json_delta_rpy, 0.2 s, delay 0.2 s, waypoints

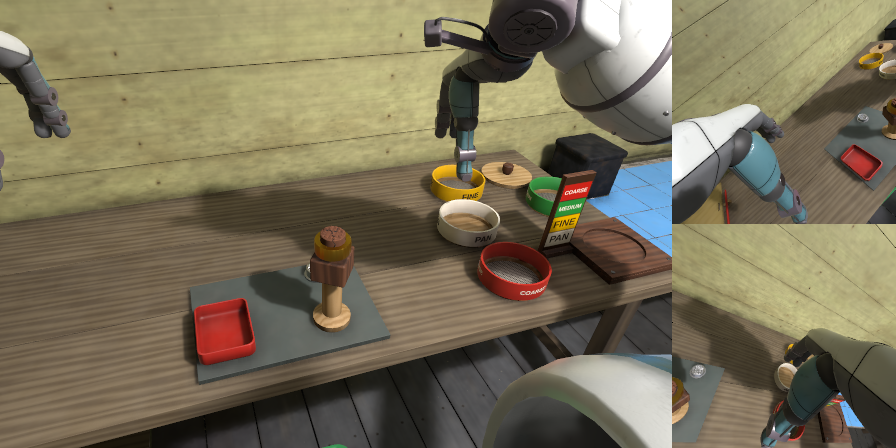R 680 129 320, 0 0 -100, 100 -3 0, 117, tips 21 -11 153, 30 126 155, 6 127 154. L 539 665 383, -1 -3 -100, -100 0 1, 117, tips 22 11 153, 30 -126 155, 6 -127 154. Base. Camera 50 324 622, 82 -3 -58, -2 -100 1

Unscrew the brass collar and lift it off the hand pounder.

{"right": {"position": {"x": -26.7, "y": 83.6, "z": -18.2}, "rotation": {"roll": 0.0, "pitch": 0.0, "yaw": -20.4}, "grip": 0.66, "thumb": {"thumb_x": 0.1, "thumb_y": 20.7, "thumb_z": 0.9}, "index": {"index_x": -0.1, "index_y": -17.1, "index_z": 0.3}, "middle": {"middle_x": 0.1, "middle_y": -16.9, "middle_z": 0.0}}, "left": {"position": {"x": 31.3, "y": -75.5, "z": -57.8}, "rotation": {"roll": -20.9, "pitch": 2.4, "yaw": -4.8}, "grip": 0.70, "thumb": {"thumb_x": 0.1, "thumb_y": -16.4, "thumb_z": 0.4}, "index": {"index_x": -0.1, "index_y": 13.1, "index_z": 0.3}, "middle": {"middle_x": 0.1, "middle_y": 14.0, "middle_z": 0.0}}, "base": {"forward": -0.1, "left": 0.1, "turn_left": 0.0}}
